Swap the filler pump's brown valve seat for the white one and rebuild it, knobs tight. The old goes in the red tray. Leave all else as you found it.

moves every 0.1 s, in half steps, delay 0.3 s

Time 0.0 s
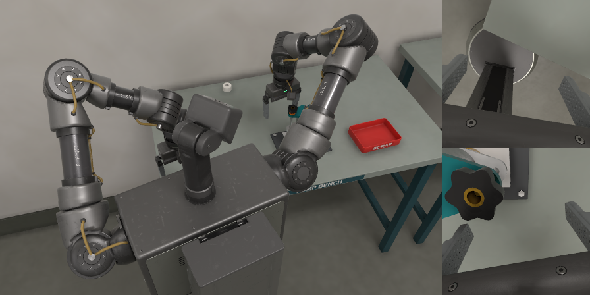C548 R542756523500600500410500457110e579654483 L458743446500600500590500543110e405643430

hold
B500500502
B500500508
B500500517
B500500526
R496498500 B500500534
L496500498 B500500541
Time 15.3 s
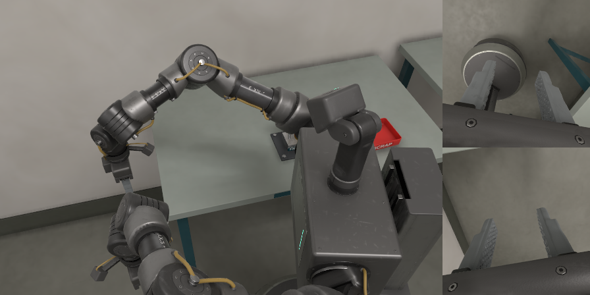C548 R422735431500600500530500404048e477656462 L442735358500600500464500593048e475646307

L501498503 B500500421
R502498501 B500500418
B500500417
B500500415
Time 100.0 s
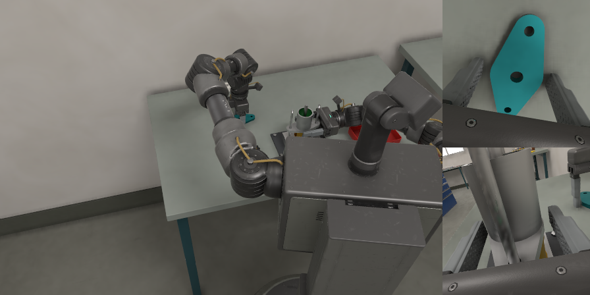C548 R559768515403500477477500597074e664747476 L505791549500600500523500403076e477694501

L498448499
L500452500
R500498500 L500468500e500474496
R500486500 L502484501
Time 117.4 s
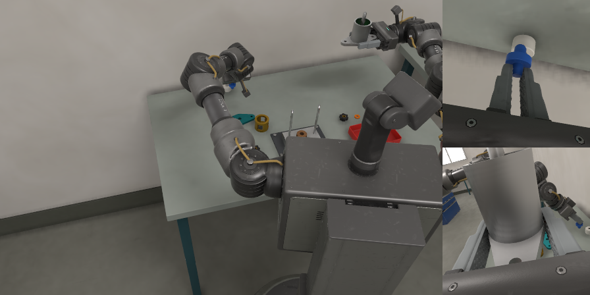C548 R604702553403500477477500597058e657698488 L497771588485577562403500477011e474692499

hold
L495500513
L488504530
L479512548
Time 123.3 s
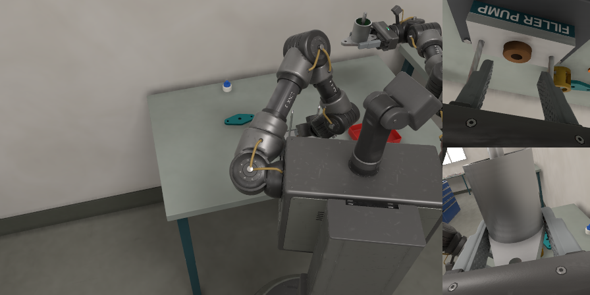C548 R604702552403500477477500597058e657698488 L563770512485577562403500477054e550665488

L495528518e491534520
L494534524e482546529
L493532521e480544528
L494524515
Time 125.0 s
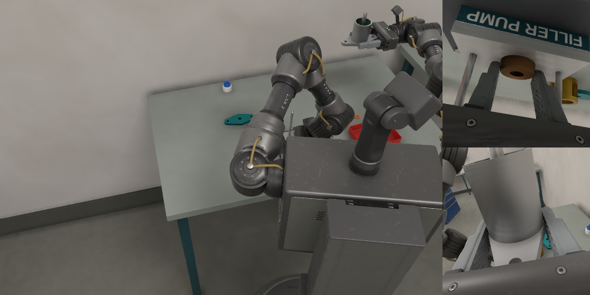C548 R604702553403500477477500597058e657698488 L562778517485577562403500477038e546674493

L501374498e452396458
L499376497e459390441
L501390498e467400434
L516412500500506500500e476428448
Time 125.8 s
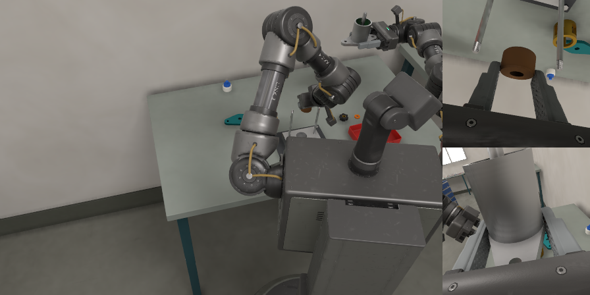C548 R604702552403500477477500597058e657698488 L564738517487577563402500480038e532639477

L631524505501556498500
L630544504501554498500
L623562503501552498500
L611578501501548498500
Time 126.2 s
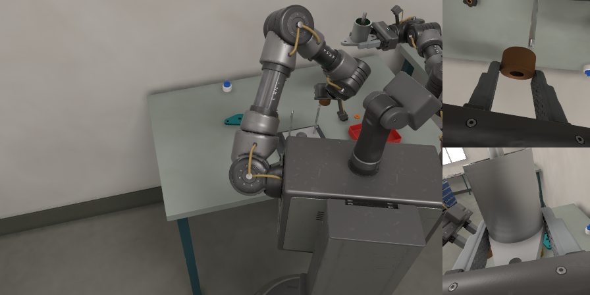C548 R604702553403500477477500597058e657698488 L582736519503577564400499505038e535641478

L604588502501546498500
L600596500501544498500e526606548
L594596499501542498500e519620549
L585588498501538498500e511618542
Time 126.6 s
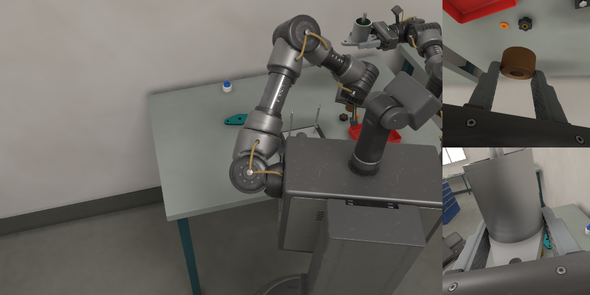C548 R604702553403500477477500597058e657698488 L609749520527577558410500543038e544658487

L573578499501532498500e511608531
L554556497501524498500
L534538496500516500500
L515516497500508500500
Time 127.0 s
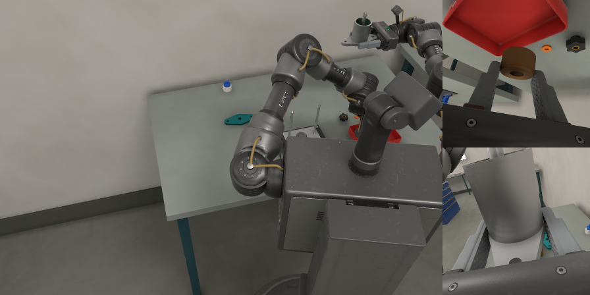C548 R604702553403500477477500597058e657698488 L627767521542577548425500566038e547680495

hold
hold
hold
hold
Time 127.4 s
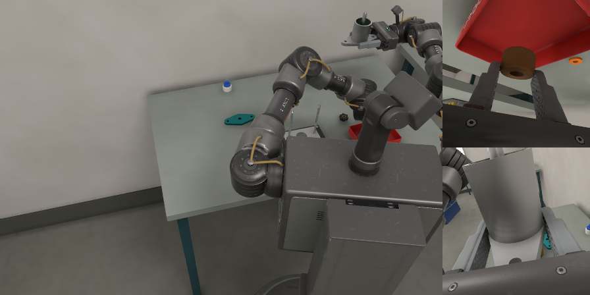C548 R604702553403500477477500597058e657698488 L633774521546577544432500573038e549686496

L501512498e494522506
L501526498e492544511
L499542497
L498546499
L499540497
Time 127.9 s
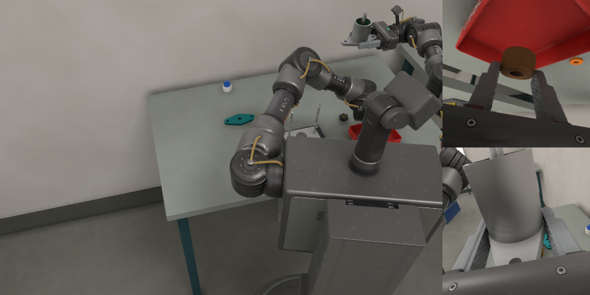C548 R604702552403500477477500597058e657698488 L634774521547577544432500573038e548687496

L499526497
L499512497
L498504499500500500516
hold
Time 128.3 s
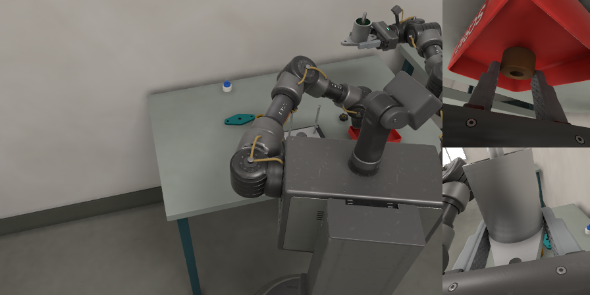C548 R604702553403500477477500597058e657698488 L634784521547577544432500573038e548697497

hold
hold
L501496498
L499482497
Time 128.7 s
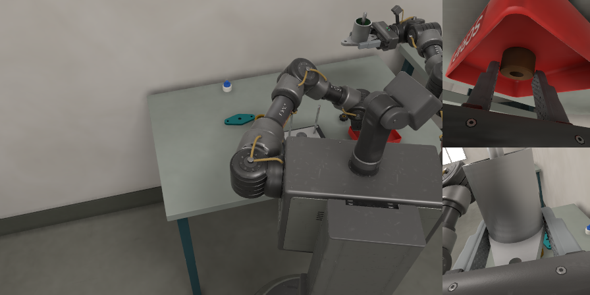C548 R604702552403500477477500597058e657698488 L633785521547577544432500573047e548698497

L499464497
L499430497
L501404498
L501386498
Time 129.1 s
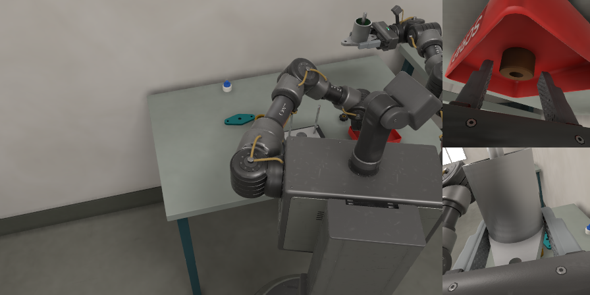C548 R604702553403500477477500597058e657698488 L633783521547577544432500573054e548696497

L496392498500500500503e486420488
L485412508500496500500
L465438518500492500500
L433464536500486500500
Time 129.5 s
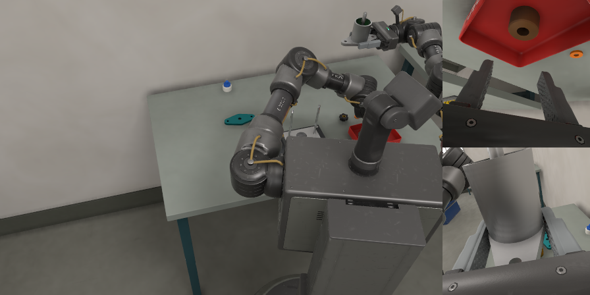C548 R604702552403500477477500597058e657698488 L634764521547577544432500573054e545681496

L402480554500480500500
L383492564500476500500
L376500565500474500500e414492520
L373508566500472500500e416496516
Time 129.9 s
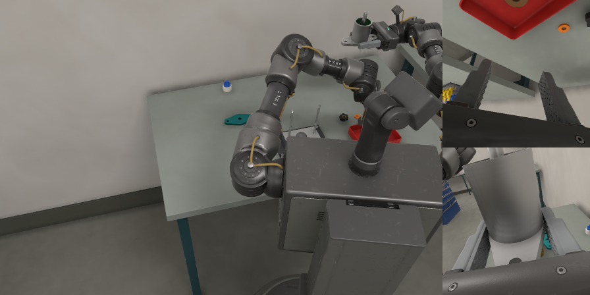C548 R604702552403500477477500597058e657698488 L624753526544577547427500568057e535674498

L378510566500472500500e418500513
L376514565500472500500e419508511
L379518564500474500500e421512507
L377522563502474501500
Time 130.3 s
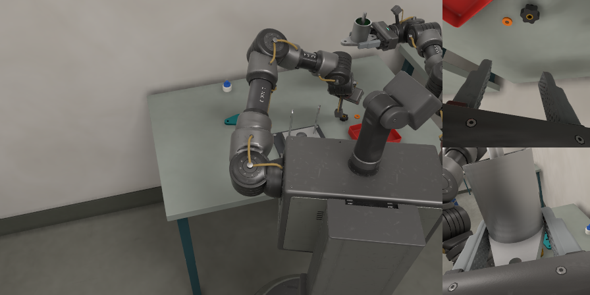C548 R604702552403500477477500597058e657698488 L599754539534577554415500553057e518673501

L379522564502474501500
L377522563500474500500
L377524563500474500500
L377524563500472500500e438518496
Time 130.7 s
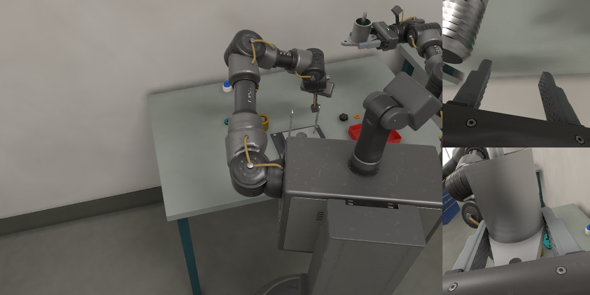C548 R604702553403500477477500597058e657698488 L575758552524577560407500537057e502677502

L378524561500474500500e446518496
L377522563502474501500e448520495
L377524563502474501500e451526494
L377522563500472500500
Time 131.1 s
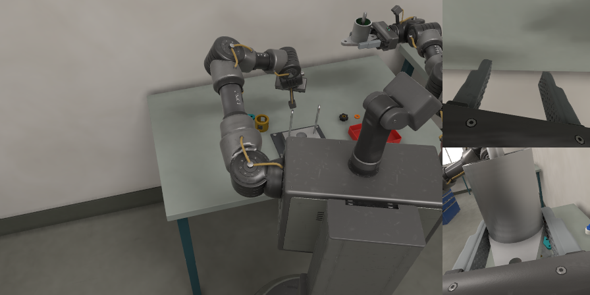C548 R604702553403500477477500597058e657698488 L550763565513577563402500519057e489681501

L378522561500472500500
L379522560500474500500
L379524560502474501500
L390520556502476501500
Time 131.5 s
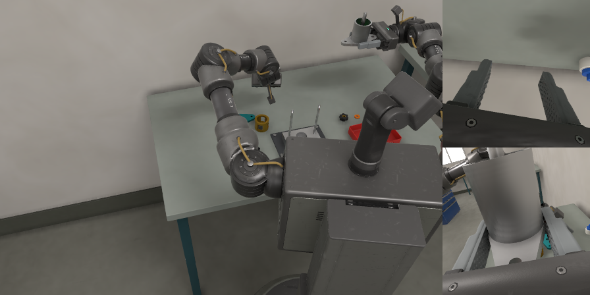C548 R604702553403500477477500597058e657698488 L526768578501577564400500501057e480686500

L401518549502478501500e488540501
L426512535500484500500
L452508522500490500500
L479500509
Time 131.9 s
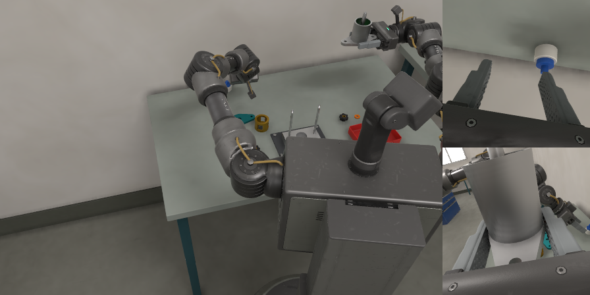C548 R604702553403500477477500597058e657698488 L505772588491577563401500485057e477692500

L495498502
hold
hold
hold
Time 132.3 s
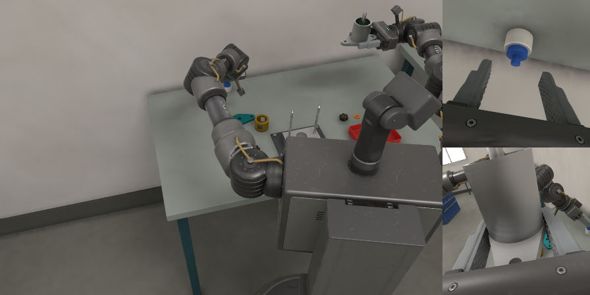C548 R604702553403500477477500597058e657698488 L493774594486577562403500477057e476696500

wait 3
L501498498
hold
L501498498
hold
hold
L500508504
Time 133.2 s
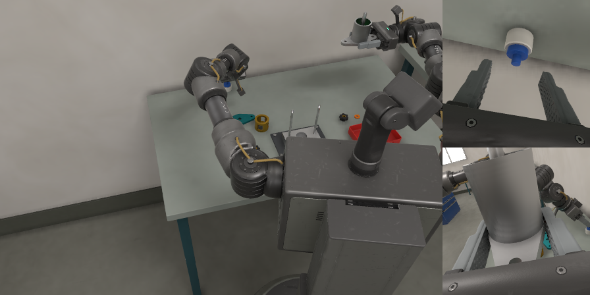C548 R604702553403500477477500597058e657698488 L494774594486577562403500478057e476696500

L496522512
L495540518
L492546523
L495542522
L496530516
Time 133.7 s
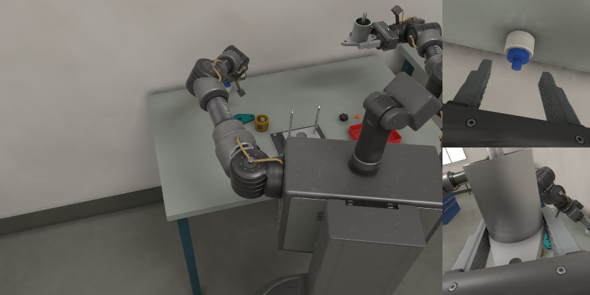C548 R604702552403500477477500597058e657698488 L493779596486577562403500478057e478700501

L499514506
L500504500502500501472
hold
hold
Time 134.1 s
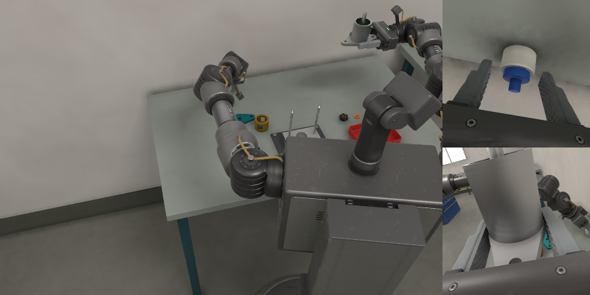C548 R604702553403500477477500597058e657698488 L492786600485577562403500477057e482706503

hold
hold
hold
L499496497
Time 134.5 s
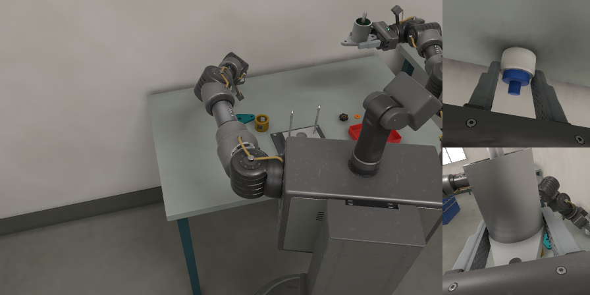C548 R604702553403500477477500597058e657698488 L492786600485576563403500477037e483706503

L502484496
L508468489
L527448467
L549436440
L567432418e474434488
L576438405e486434488
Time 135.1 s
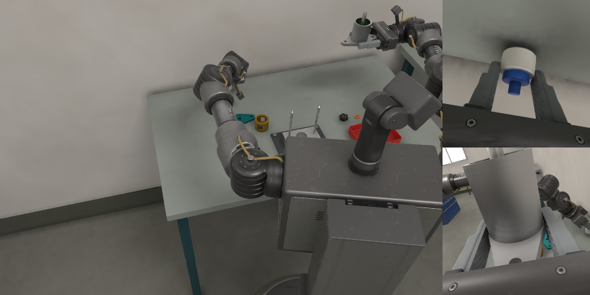C548 R604702553403500477477500597058e657698488 L493782598485576563403500477037e480702502

L581442401
L584444400
L584442400
L582442399
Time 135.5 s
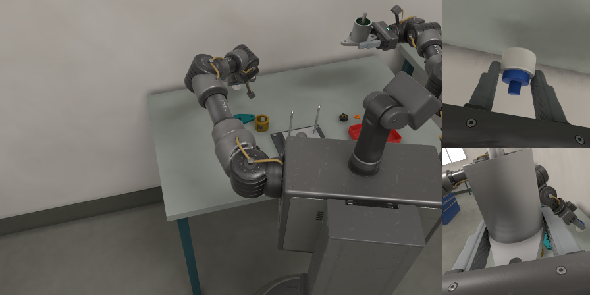C548 R604702552403500477477500597058e657698488 L507770582485576563403500478037e476689500

L582442399e564426499
L587442399e589400491
L584442400e605386478
L583442397e612384465
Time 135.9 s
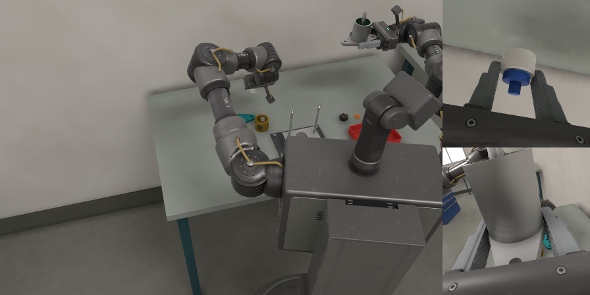C548 R604702553403500477477500597058e657698488 L524759563486576563402500478037e484678499

L580442398e611396455
L580442398e616398442
L580446398e609414436
L579448400e604422429
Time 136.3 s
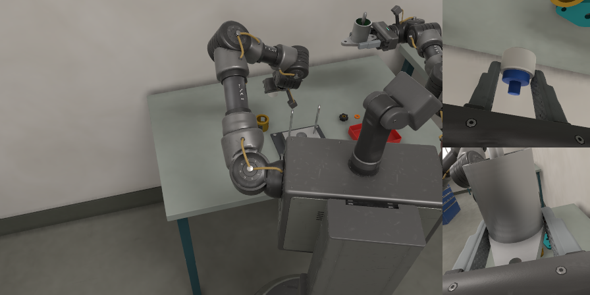C548 R604702553403500477477500597058e657698488 L540747544486576563402500478037e505656494

L570466413498498499500e591442433
L555488432e577466451
L534528459e559504487
L515562481e548538517
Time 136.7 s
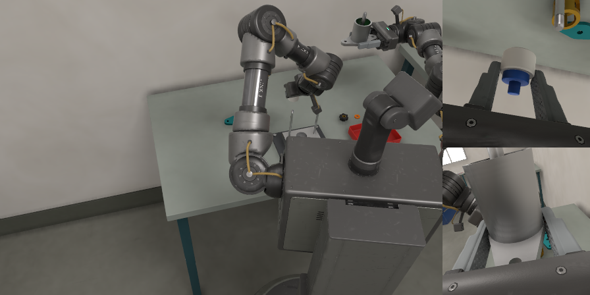C548 R604702552403500477477500597058e657698488 L554738527485576563403500478037e521644484

L503600495e550570538
L500620500e551592548
L499624497e546606554
L500616496
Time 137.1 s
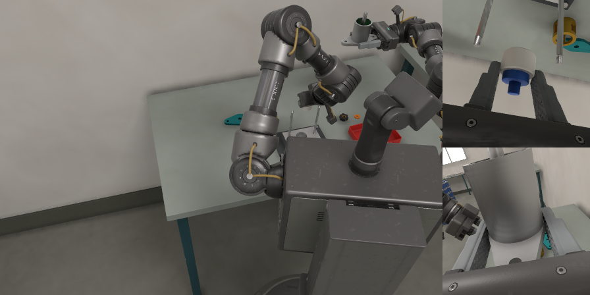C548 R604702552403500477477500597058e657698488 L562742517485577563403500477037e534643480

L499584497
L499556497
L499522497
hold
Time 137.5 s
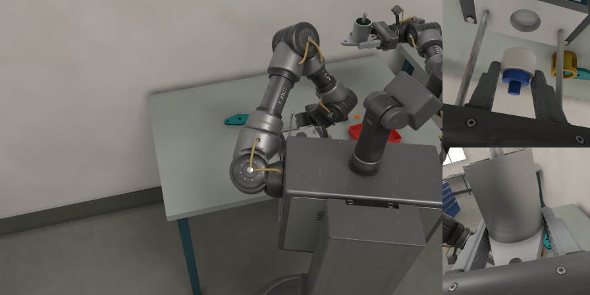C548 R604702553403500477477500597058e657698488 L562766518485577562403500477037e543662490

L499498497
hold
hold
hold
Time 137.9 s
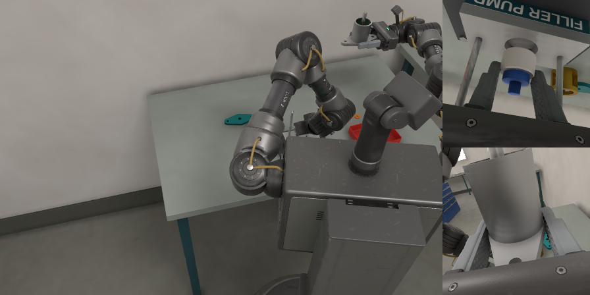C548 R604702553403500477477500597058e657698488 L562773517485577562403500477037e545669492

hold
L498498499
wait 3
L499502497
L499506497
L499512497
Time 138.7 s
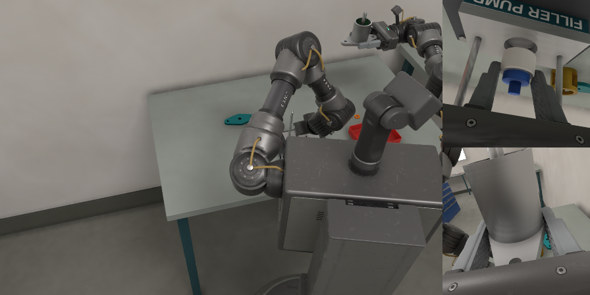C548 R604702553403500477477500597058e657698488 L562773518485577562403500477037e545669492

L499514497
L500512496
L500508496
hold
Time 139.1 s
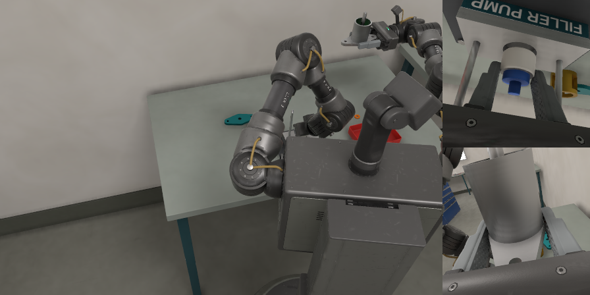C548 R604702552403500477477500597058e657698488 L562775517485577562403500477037e545671492

hold
hold
L498508499
L499514497
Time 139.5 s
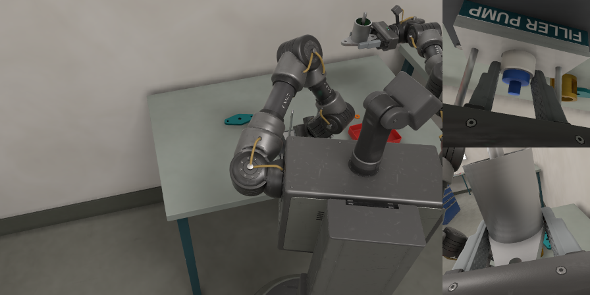C548 R604702553403500477477500597058e657698488 L562777517485577562403500477037e546673493

L501512498
L501504498500500500519
hold
L498500499500500500500
hold
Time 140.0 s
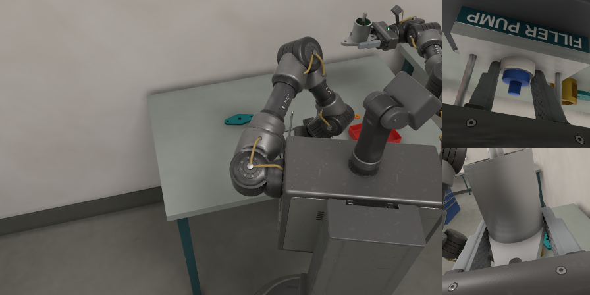C548 R604702553403500477477500597058e657698488 L562779517485577562403500477037e547674493

hold
hold
L499496497
L500486496
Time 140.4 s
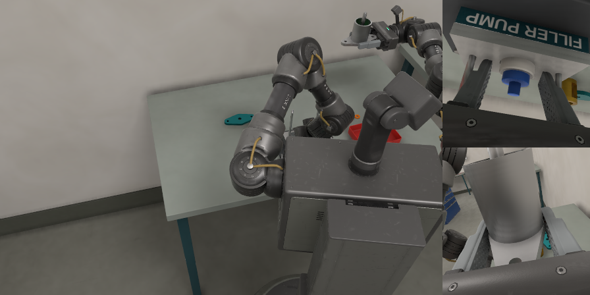C548 R604702553403500477477500597058e657698488 L562779517485577562403500477056e547675493

L501468494
L503438490
L502410483e485420469
L503388481e475400459
L504378480e465394451
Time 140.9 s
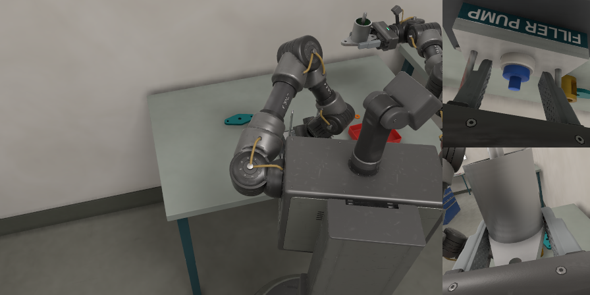C548 R604702553403500477477500597058e657698488 L562776517485577562403500477056e546672493

L503378481e459400450
L501392482500500500510e462408445
L490416493500504500500e456428456
L477438505500510500500
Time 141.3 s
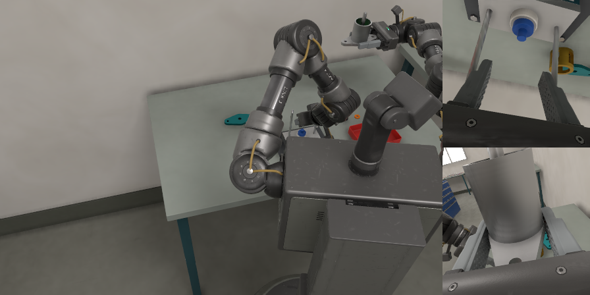C548 R604702552403500477477500597058e657698488 L563756514485577563403500477056e541654485

L447464526500520500500
L422486544500530500500
L402510554500536500500
L399532557500538500500e314554545
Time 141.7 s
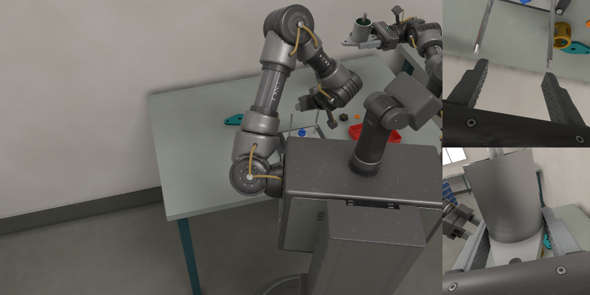C548 R604702552403500477477500597058e657698488 L561737513488577563402500482066e526638477

L409560551500536500500e323584545
L423582542500530500500e333620544
L439600533500524500500e358644539
L446610528502520501500e379644526
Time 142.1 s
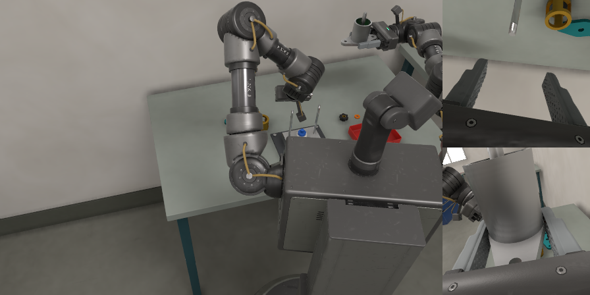C548 R604702553403500477477500597058e657698488 L542740524504577564400500506066e491648486

L455604524503518499500e403624507
L465592518503514499500e419608495
L475568512500510500500
L485542506500506500500
